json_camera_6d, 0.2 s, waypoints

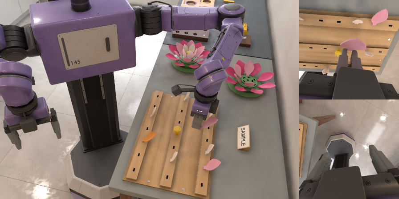R -304 105 753, -1 71 70, -94 24 -25, 94. L 158 78 914, -6 71 71, -35 65 -68, 11. Base. Camera 840, 1 -71 -70
{"right": {"position": [-0.304, 0.105, 0.753], "rotation": [0.348, 0.662, -0.664, -0.938, 0.239, -0.253], "gripper": 0.094}, "left": {"position": [0.158, 0.078, 0.914], "rotation": [0.935, 0.287, -0.209, -0.350, 0.648, -0.676], "gripper": 0.011}, "base": [0.000, 0.000, 0.000]}

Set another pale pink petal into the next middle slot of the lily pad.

{"right": {"position": [-0.304, 0.105, 0.753], "rotation": [0.348, 0.662, -0.664, -0.938, 0.238, -0.253], "gripper": 0.094}, "left": {"position": [0.212, 0.036, 0.960], "rotation": [0.902, 0.336, -0.272, -0.430, 0.631, -0.646], "gripper": 0.007}, "base": [0.000, 0.000, 0.000]}
